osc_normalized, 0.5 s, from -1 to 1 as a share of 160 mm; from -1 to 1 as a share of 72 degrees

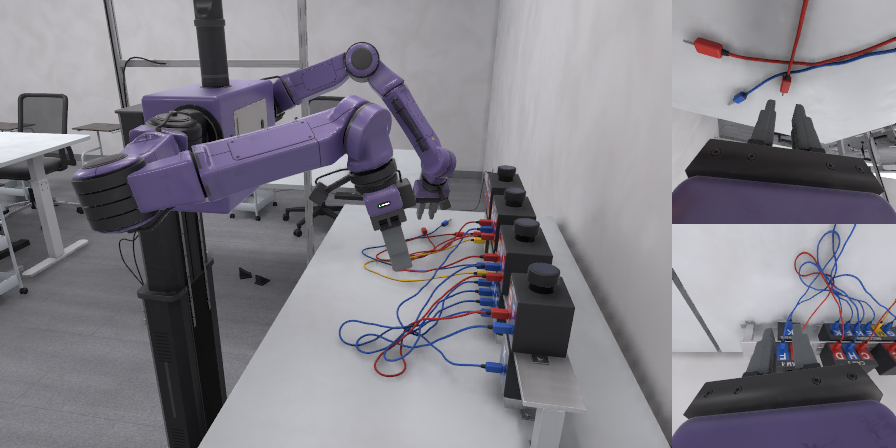R 504 -378 1113, 29 7 -95, -25 97 0, 26. L 519 357 916, -14 45 -88, -96 -28 1, 26. Base. Camera 561 -1086 1446, -20 91 -37, 98 21 -1

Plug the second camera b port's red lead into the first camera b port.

[0.000, 0.000, 0.000, 0.000, 0.000, 0.000, 0.45, -0.007, -0.008, -0.258, 0.000, -0.001, -0.006, 0.45, 0.000, 0.000, 0.000]
